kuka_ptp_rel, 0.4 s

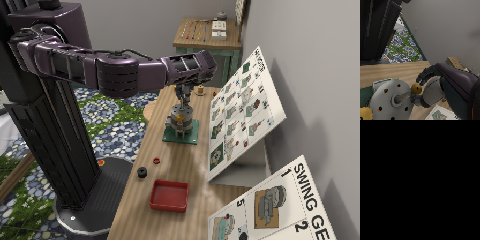R joints 94 29 -104 81 132 -70 -82, 473 -28 111, 0 0 -100, -55 84 0, 30, tips 13 18 104, 20 60 105, 5 60 105, -8 34 55, -18 33 50. Torso joints 637. Base. Camera 542 -719 578, -9 77 -63, 99 12 0

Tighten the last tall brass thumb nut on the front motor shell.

PTP_REL {A1 -0.24, A2 -0.54, A3 0.26, A4 -0.92, A5 0.13, A6 -1.40, A7 -1.65}
GRIP(29.7)
